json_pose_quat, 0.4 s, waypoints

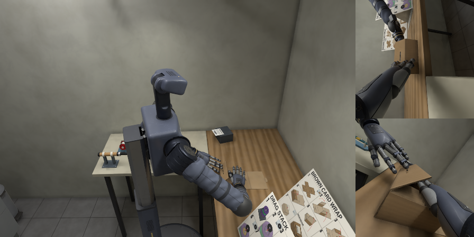R 457 31 -4, 11 48 -87, 43 77 48, 29, tips 55 104 74, 27 143 97, 5 153 102, -17 145 98, -40 123 85. L 365 203 32, 66 20 -73, -39 91 -11, 33, tips 56 -104 74, 27 -144 97, -6 -159 89, -19 -146 97, -40 -123 85. Base. Camera -97 -982 1192, 18 83 -52, 97 -25 -6
{"right": {"position": [0.457, 0.031, -0.004], "rotation": [0.005, -0.228, -0.940, -0.254], "gripper": 0.029, "thumb": [0.055, 0.104, 0.074], "index": [0.027, 0.143, 0.097], "middle": [0.005, 0.153, 0.102], "ring": [-0.017, 0.145, 0.098], "little": [-0.040, 0.123, 0.085]}, "left": {"position": [0.365, 0.203, 0.032], "rotation": [0.369, -0.207, 0.906, 0.026], "gripper": 0.033, "thumb": [0.056, -0.104, 0.074], "index": [0.027, -0.144, 0.097], "middle": [-0.006, -0.159, 0.089], "ring": [-0.019, -0.146, 0.097], "little": [-0.040, -0.123, 0.085]}, "base": [0.000, 0.000, 0.000]}

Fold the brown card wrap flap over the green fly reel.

{"right": {"position": [0.455, 0.031, -0.012], "rotation": [0.010, -0.230, -0.940, -0.250], "gripper": 0.026, "thumb": [0.057, 0.104, 0.074], "middle": [0.007, 0.148, 0.107], "ring": [-0.017, 0.145, 0.097]}, "left": {"position": [0.366, 0.203, 0.028], "rotation": [0.367, -0.204, 0.907, 0.032], "gripper": 0.031, "middle": [0.005, -0.155, 0.097], "ring": [-0.018, -0.144, 0.097]}, "base": [0.000, 0.000, -0.001]}
